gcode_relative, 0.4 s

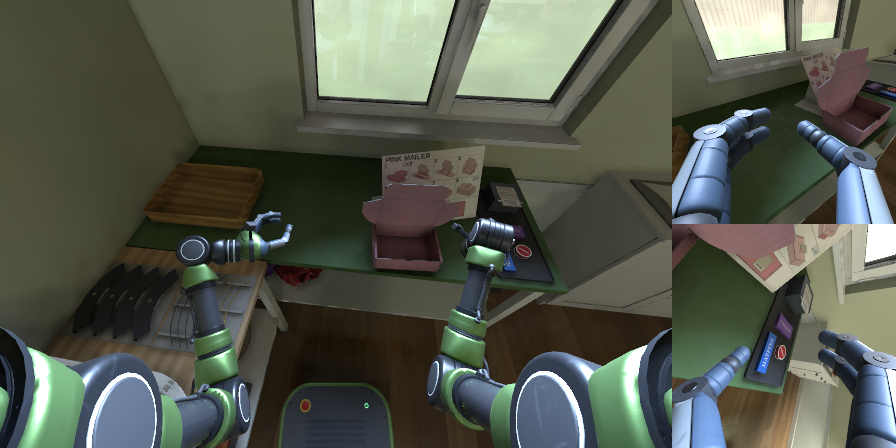R 575 -471 192, 64 -59 -50, 28 -43 86, 76, tips 0 -47 146, 12 46 146, -12 46 147. L 562 160 272, 79 -57 -20, -60 -78 -16, 29, tips 0 24 145, 12 -23 147, -12 -23 147. Base. Head 0 52. Camera 109 0 855, 61 0 -79, 0 -100 0

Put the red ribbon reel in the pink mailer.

T1 G91 G1 X-11.4 Y2.1 Z-25.3 A14.2 B-1.1 C-17.6 S76.0
T2 G91 G1 X0.0 Y0.0 Z0.0 A0.0 B0.0 C0.0 S30.0
